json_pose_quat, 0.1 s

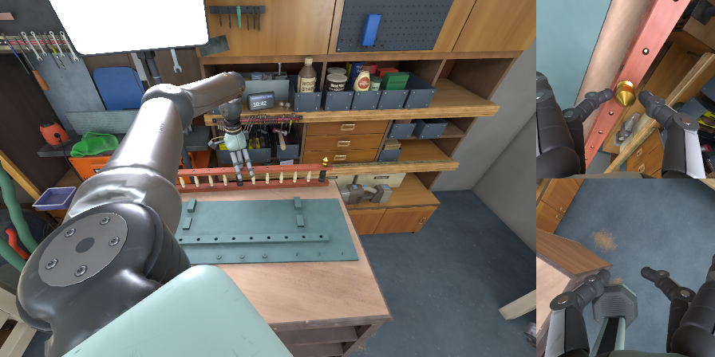R 533 -203 220, 43 -1 -90, -2 -100 0, 40, tips 0 -30 145, 23 102 129, 0 28 147, -23 103 129. L 500 679 137, 0 0 -100, 29 96 0, 33, tips 0 26 145, 23 -98 133, 0 -24 147, -23 -99 132. Base. Head 48 42. Camera 112 64 706, 49 55 -67, 74 -67 0
{"right": {"position": [0.533, -0.203, 0.220], "rotation": [0.003, 0.976, -0.007, 0.219], "gripper": 0.040, "thumb": [0.000, -0.030, 0.145], "index": [0.023, 0.102, 0.129], "middle": [0.000, 0.028, 0.147], "ring": [-0.023, 0.103, 0.129]}, "left": {"position": [0.500, 0.679, 0.137], "rotation": [0.000, 0.145, 0.989, -0.001], "gripper": 0.033, "thumb": [0.000, 0.026, 0.145], "index": [0.023, -0.098, 0.133], "middle": [0.000, -0.024, 0.147], "ring": [-0.023, -0.099, 0.132]}, "base": [0.000, 0.000, 0.000], "head": [0.837, 0.734]}

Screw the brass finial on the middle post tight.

{"right": {"thumb": [0.000, -0.029, 0.145], "index": [0.023, 0.103, 0.129], "middle": [0.000, 0.029, 0.147]}, "left": {"position": [0.501, 0.678, 0.137], "rotation": [0.000, -0.107, 0.994, -0.001], "thumb": [0.000, 0.026, 0.144], "index": [0.023, -0.102, 0.129], "middle": [0.000, -0.025, 0.147], "ring": [-0.023, -0.103, 0.129]}}
